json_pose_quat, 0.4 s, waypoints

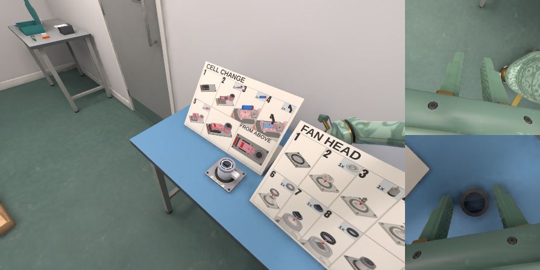R 514 -542 21, 41 0 -91, -2 -100 -1, 54. L 486 450 275, 32 -27 -91, -65 -76 0, 24. Base. Head -15 44. Camera 150 -21 585, 69 -19 -69, -26 -97 0
{"right": {"position": [0.514, -0.542, 0.021], "rotation": [0.003, -0.977, 0.013, -0.211], "gripper": 0.054}, "left": {"position": [0.486, 0.450, 0.275], "rotation": [0.075, 0.915, -0.341, 0.200], "gripper": 0.024}, "base": [0.000, 0.000, 0.000], "head": [-0.261, 0.768]}

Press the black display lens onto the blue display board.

{"right": {"position": [0.514, -0.542, 0.022], "gripper": 0.024}}
